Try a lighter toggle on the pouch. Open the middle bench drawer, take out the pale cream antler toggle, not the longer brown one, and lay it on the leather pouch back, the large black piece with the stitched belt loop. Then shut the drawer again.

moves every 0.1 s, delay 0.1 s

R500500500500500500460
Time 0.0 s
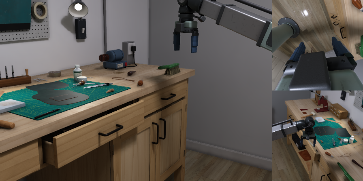C514 R555541595500600500439500579094e571492577

R496504496501499501460
R489510490502499502460
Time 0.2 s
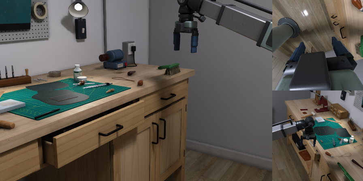C514 R555542594500600500439500579094e571492577

R480517482503498503500
R473524475504496504460
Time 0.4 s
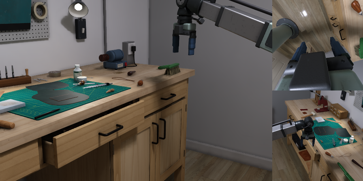C514 R552544592498600502438497578080e570494574

R468529470505496506460
R468528470505496506465
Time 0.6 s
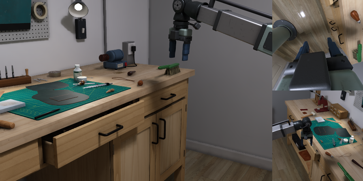C514 R545550585495600505436492576062e567499568

R467529468505496506500
R466530468505496506500
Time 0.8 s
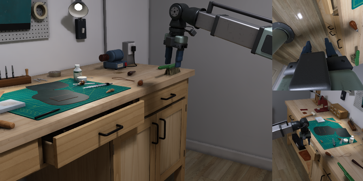C514 R538557579490599509434487574044e564505560

R467528470505496506500
R466529469505495506500
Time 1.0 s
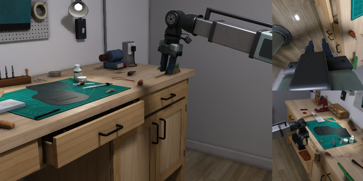C514 R531563572485598513432481571031e560511552

R468529470505495506500
R467529469506496506500
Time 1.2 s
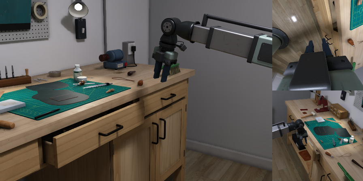C514 R523570565481597516431475568031e556517545

R467529468505496506500
R467528469505496506500
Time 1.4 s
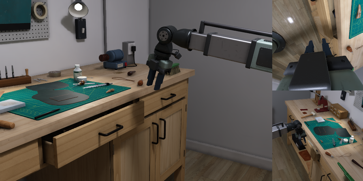C514 R516576558476595520430469564031e553523537

R466528469505496506500
R467528469505495506500
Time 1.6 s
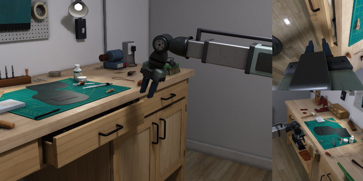C514 R509582551471593522430464561031e549530529

R467529468505495506500
R467529468505496506500
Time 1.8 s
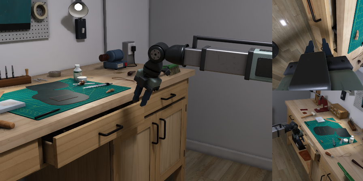C514 R502589544466591525429458557031e545536522

R467528469505496506500
R468527470505496506500
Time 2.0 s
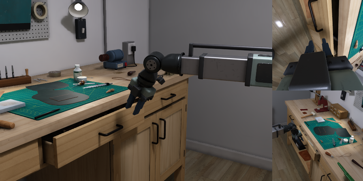C514 R494595537462588527429453553031e541543515

R475522476504496505500
R482515483503497503500
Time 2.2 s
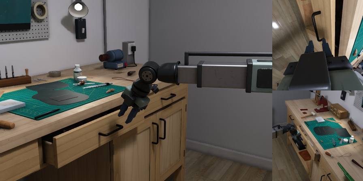C514 R488601531457585530430448549031e537549508

R490508490
hold
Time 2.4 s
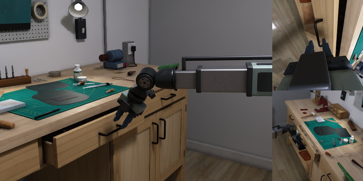C514 R484604528455584531430446547031e535553504

hold
hold
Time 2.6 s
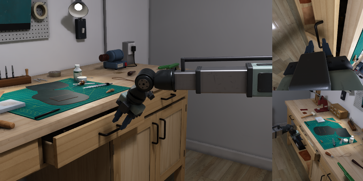C514 R484604527455584530430446547031e534554503

hold
R495509503
R490518505
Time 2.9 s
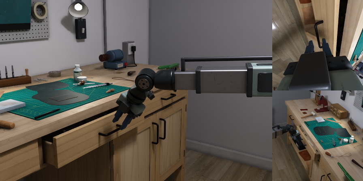C514 R484604527455584530430446547031e534554504

R488520506
R489518507
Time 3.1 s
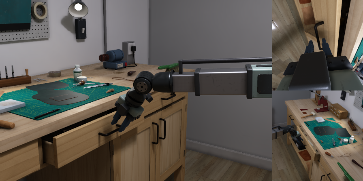C514 R482608528455584530430446547031e532557505

R491515506
R494512504
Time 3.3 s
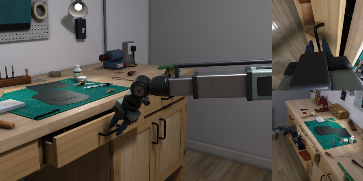C514 R479612530455584530430446547031e529561506

R497506502
hold
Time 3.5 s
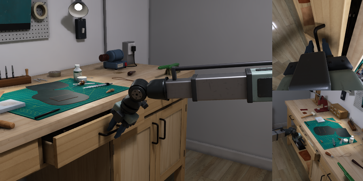C514 R478615531455584530430446547031e528563507

hold
R500500500
R500500500500500501469
hold
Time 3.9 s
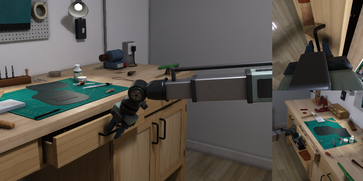C514 R478615531455584530430446547031e527564507

hold
hold
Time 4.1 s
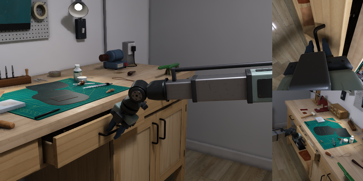C514 R478615531454584530430445547031e528564507

hold
hold
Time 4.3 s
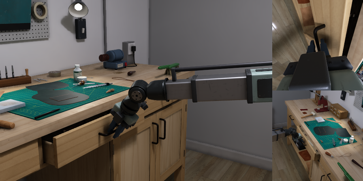C514 R478615531454584530430445547017e528564507

hold
hold
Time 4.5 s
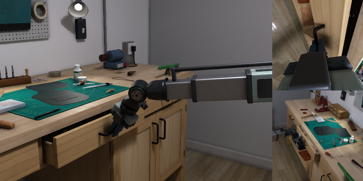C514 R477615531454584530430445546010e528564507

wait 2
R503501498
R508501494
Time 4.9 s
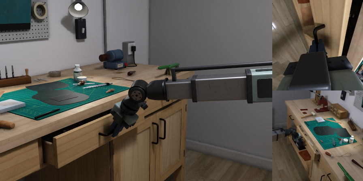C514 R478615531454584530430445546010e528564507

R516501489
R524501484
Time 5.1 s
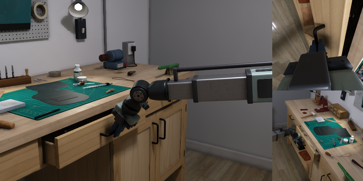C514 R480615530454584530430445546010e529564506

R531501479
R538501474
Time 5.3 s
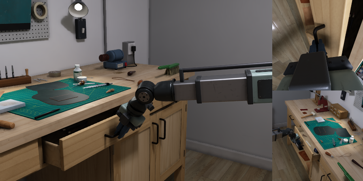C514 R485615526454584530430445546010e534564503

R542501472
R542501471
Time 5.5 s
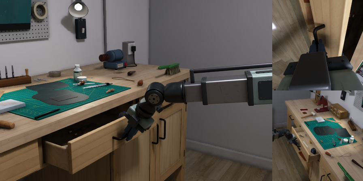C514 R494615520454583531430445546010e542564498

R542501471
R542501471
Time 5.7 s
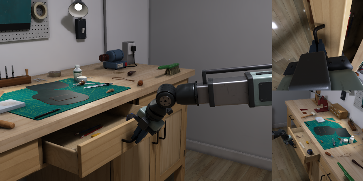C514 R503615514454583531430445546010e551563493

R539501472
R537501474
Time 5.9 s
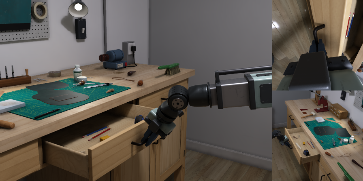C514 R512615508454583531430445546010e560563488

R530501478
R521501484
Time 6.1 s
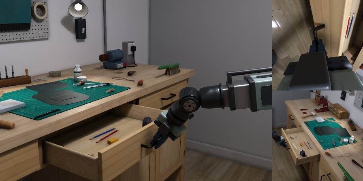C514 R519615503454583531430445546010e569563483

R512501490
hold
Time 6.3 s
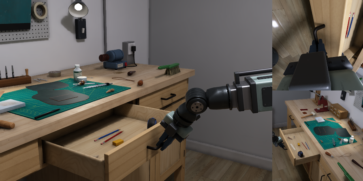C514 R523615501454583531430445546010e574563480

R500501498
hold
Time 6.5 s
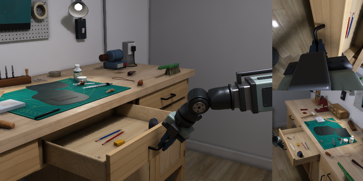C514 R524615500454583531430445546010e575563479

hold
hold
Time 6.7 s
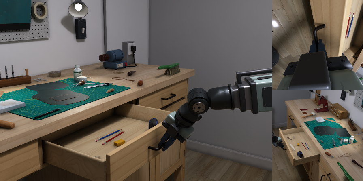C514 R524615500454583531430445546010e575563479

R500500500500500500500
hold
hold
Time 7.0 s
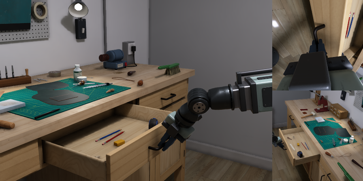C514 R524615500454583531430445546010e575563479

hold
R500500500500500500521
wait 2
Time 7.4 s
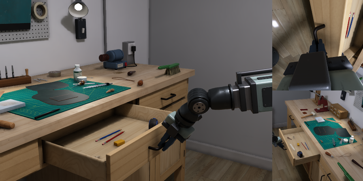C514 R524615500454583531430445546010e575563479

hold
hold
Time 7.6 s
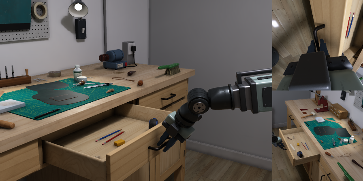C514 R524615500454583531430445546023e575563479

hold
hold
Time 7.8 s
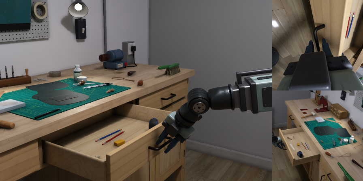C514 R524615500454583531430445546031e575563479

hold
R502491497499501500500
R503480492499501499500
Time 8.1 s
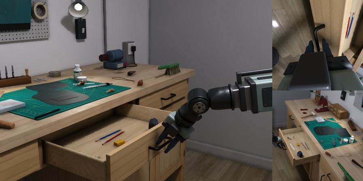C514 R524615500454583531430445546031e575563479

R502470485498500497500
R497464479497500496500
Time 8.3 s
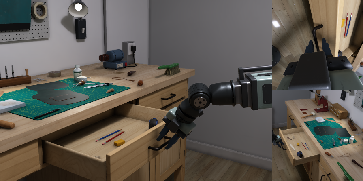C514 R525609498456584530430446547031e575559478

R488463476496501494500
R478464476494501492500
